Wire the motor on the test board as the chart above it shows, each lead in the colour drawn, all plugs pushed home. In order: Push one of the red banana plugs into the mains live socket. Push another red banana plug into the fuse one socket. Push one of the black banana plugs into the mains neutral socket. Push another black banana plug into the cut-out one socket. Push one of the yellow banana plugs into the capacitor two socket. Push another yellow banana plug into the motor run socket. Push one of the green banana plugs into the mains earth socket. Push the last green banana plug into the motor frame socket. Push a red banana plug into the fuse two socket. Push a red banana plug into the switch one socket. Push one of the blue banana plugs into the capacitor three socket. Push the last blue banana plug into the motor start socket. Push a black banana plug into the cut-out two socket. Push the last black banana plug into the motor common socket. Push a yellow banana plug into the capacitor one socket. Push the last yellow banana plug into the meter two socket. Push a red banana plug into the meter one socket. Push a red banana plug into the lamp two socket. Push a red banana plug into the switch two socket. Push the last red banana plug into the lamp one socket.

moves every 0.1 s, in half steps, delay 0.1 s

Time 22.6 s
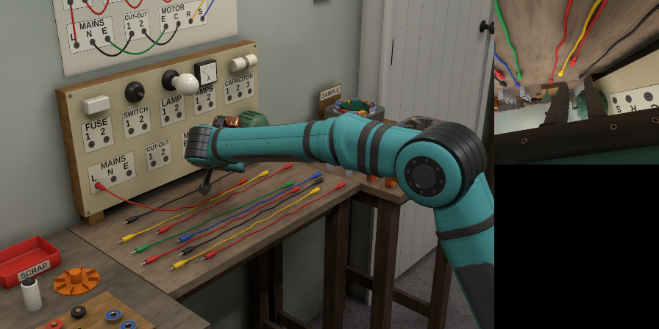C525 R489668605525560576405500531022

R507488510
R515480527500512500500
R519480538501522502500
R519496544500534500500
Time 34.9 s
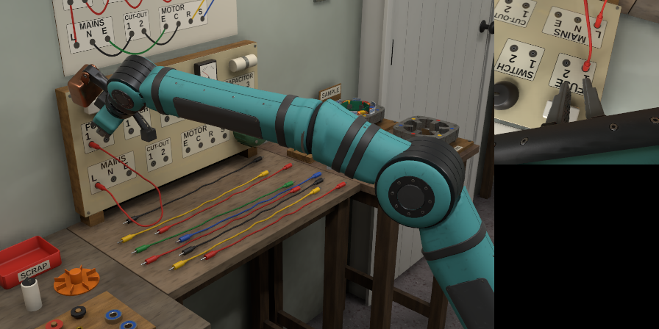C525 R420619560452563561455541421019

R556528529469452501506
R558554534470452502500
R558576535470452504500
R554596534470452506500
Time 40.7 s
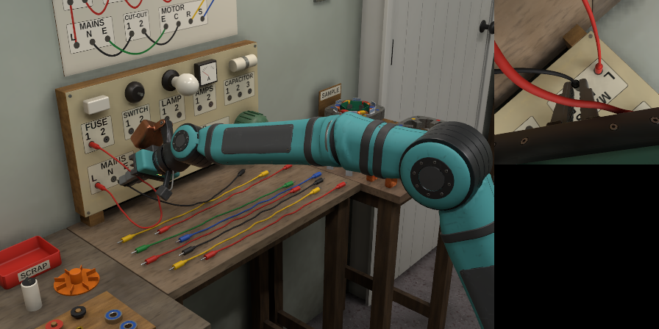C525 R424658569422552535439450438010

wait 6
R499496499
R496496501
R493496504
R491496506
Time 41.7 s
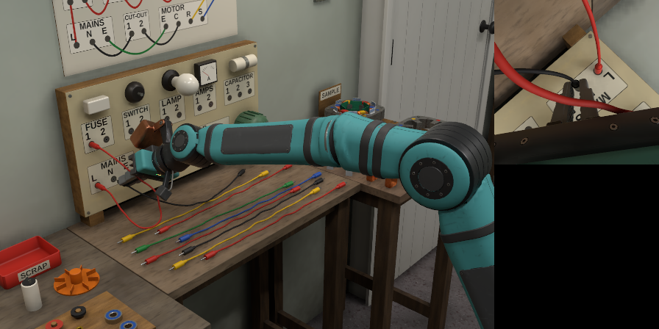C525 R424658569422552535439450438010

R493496507
R493496507
R493498507
R491498508
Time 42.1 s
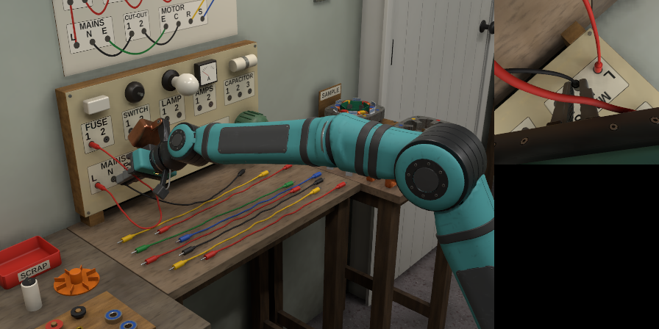C525 R422658571422552535439450438010

R491498508
R490498510501502501500
R489498508
R489498508503502503500
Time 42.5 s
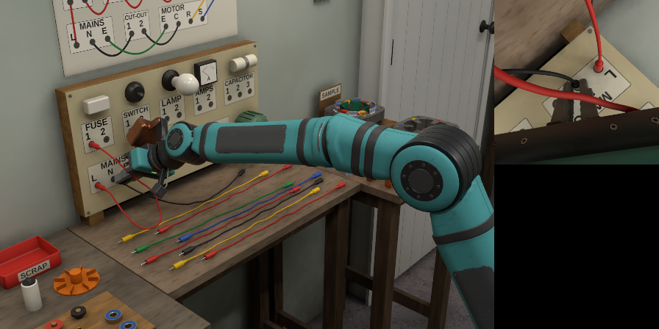C525 R421658572422552534439450438010

R487498510
R484498513
R486498511
hold
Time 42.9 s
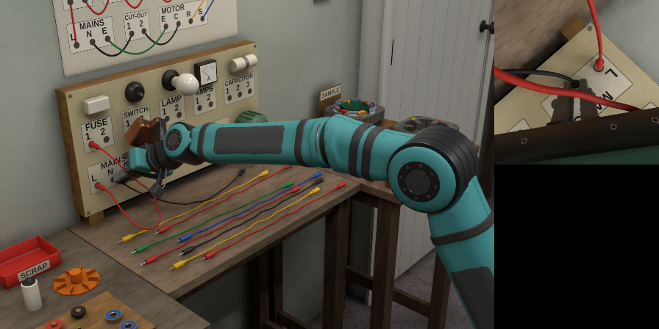C525 R420658573422552535439450438010

hold
hold
R496496504
R501496499501500501500
hold
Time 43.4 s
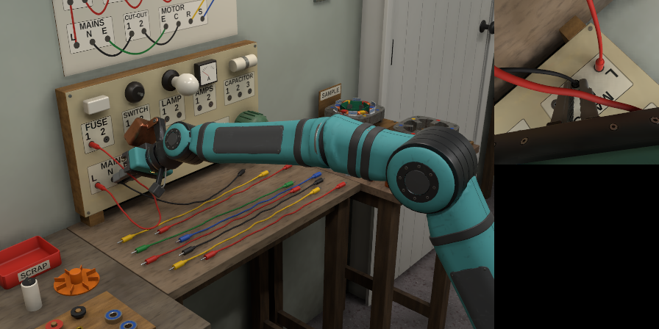C525 R420658573422552535439450438010

R501496499500500500510
R501496499500500500509
hold
hold
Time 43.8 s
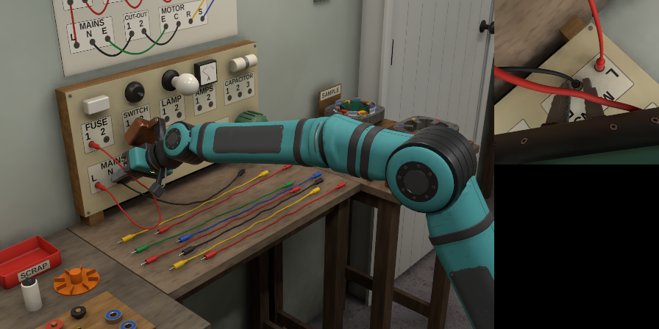C525 R419658574422552534439450438019

hold
hold
hold
R507492496
R514486494500502500500
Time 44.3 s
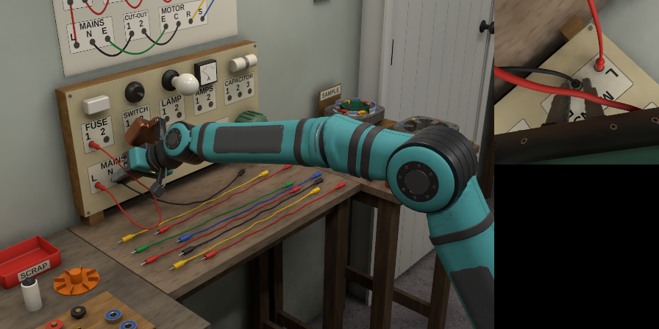C525 R420658573422552535439450438019

R537472495501506499500
R559458498501510496500
R586446513503518492500
R602440529505528489500
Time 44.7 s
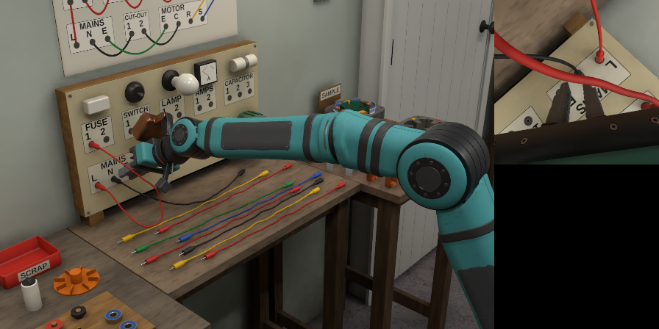C525 R426654573424553538436451440019

R610446546506536484500
R613458555507540482500
R615474560508544479500
R618490560508548477497
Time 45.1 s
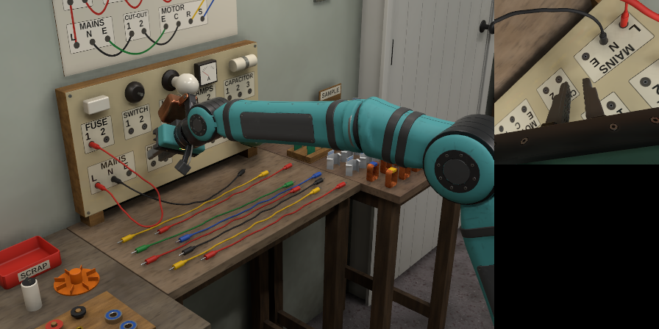C525 R444646581438557553422459453019

R619510558509550475500
R621528557508552475500
R618544556506554474500
R612554559506556473500
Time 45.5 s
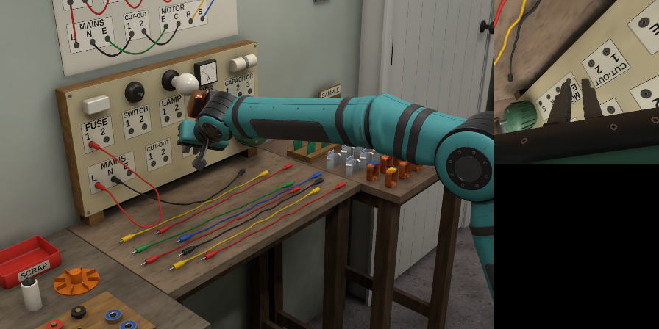C525 R464648591463562570407472476016

R598560567506558473500
R584562576504560472500
R565560590503560474500
R549556599501560476500
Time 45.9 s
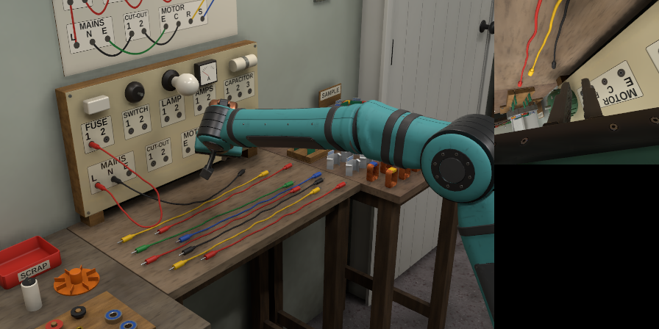C525 R480658603497563578401487507016

R531548597502554480500
R520538588501544484500
R511526561501530487500
R507514538501518491500
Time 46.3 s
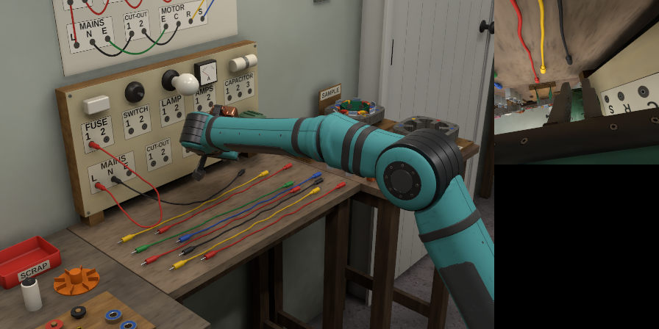C525 R486666619527561574407498536016

hold
hold
hold
hold
R503502503
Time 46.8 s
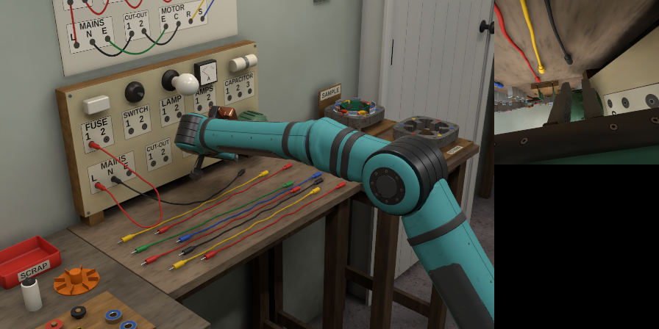C525 R486668623533560573409500541016

R510508508498500501500
R523524522495500502500
R532538532491502504500
R533546534495502502500
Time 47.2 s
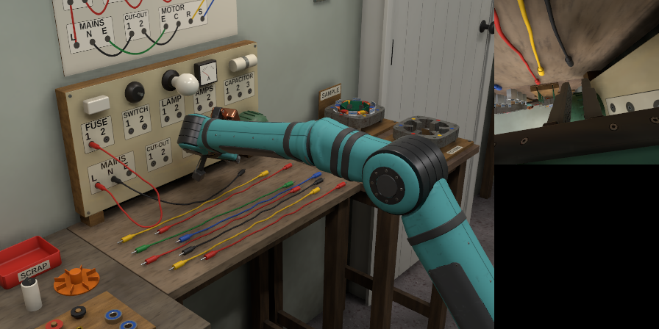C525 R488670625532562572409500541016

R526546528502502499500
R516540515507502497500
R509534505
R503524501
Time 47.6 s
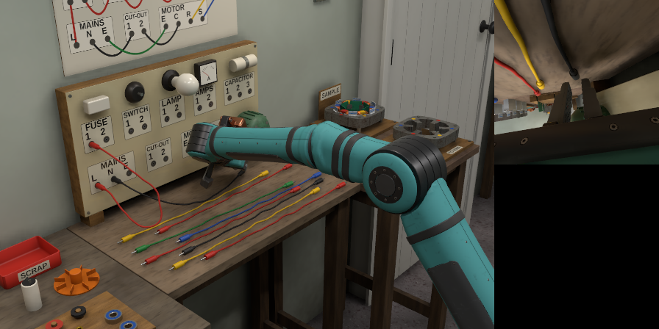C525 R492679630534561571409500542016

R502514499503500501500
hold
hold
hold
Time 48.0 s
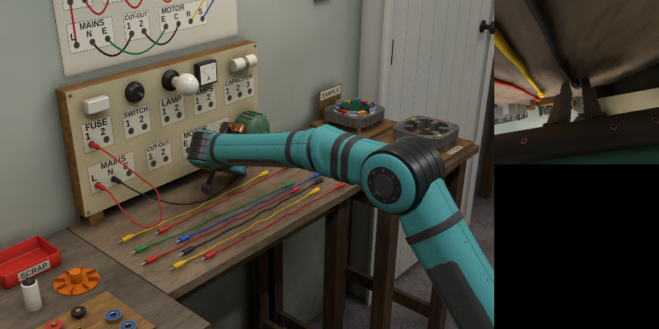C525 R493682630534560572409500542016

R501496497500500500484
hold
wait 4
R501486497
R501476497500496500500
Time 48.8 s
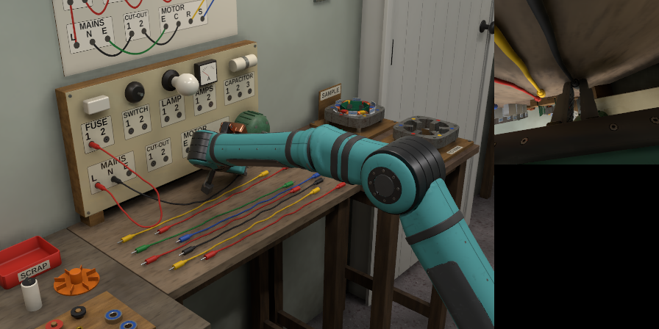C525 R493682630534560572409500542010

R496458491500484500500
R490450483500470500500
R473450464498454501500
R456458446496444501500
